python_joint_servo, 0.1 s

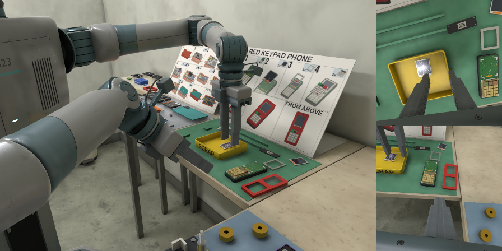R joints 82 32 -89 130 -134 63 -123, 557 39 88, 46 54 -71, 76 -65 0, 0. L joints 95 52 -98 113 91 -85 110, 555 278 50, 0 0 -100, 76 -65 0, 40. Torso joints 624. Base. Camera 740 -508 422, -35 86 -38, 93 36 -4
right.servo_j([1.439, 0.559, -1.559, 2.266, -2.331, 1.101, -2.149])
right.gripper.move(0.000)
left.servo_j([1.664, 0.901, -1.712, 1.974, 1.596, -1.484, 1.927])
left.gripper.move(0.040)
torso.move(0.624)
base.move(0.000, 0.000, 0.000)

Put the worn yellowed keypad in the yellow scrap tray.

right.servo_j([1.442, 0.559, -1.557, 2.267, -2.327, 1.103, -2.148])
left.servo_j([1.672, 0.744, -1.717, 1.887, 1.616, -1.471, 1.994])
left.gripper.move(0.048)
torso.move(0.622)
